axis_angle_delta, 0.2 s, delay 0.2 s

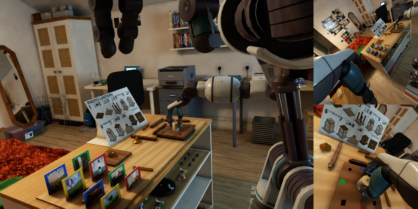R 351 -672 76, 2 0 -100, 76 -65 1, 34, tips 21 27 154, 34 81 156, 9 81 154. L 247 454 572, 0 0 -100, -71 70 0, 119, tips 22 14 152, 30 -130 154, 6 -130 154. Base. Camera 202 705 568, 17 -95 -25, -98 -16 -8

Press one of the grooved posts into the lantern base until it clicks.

right position: 0.0 0.0 1.9; gripper: 4.1; thumb: 0.0 0.0 0.0; index: 0.0 0.8 -0.1; middle: 0.0 0.8 0.0
left position: 0.0 0.0 0.0
base: 0.0 0.0 0.0
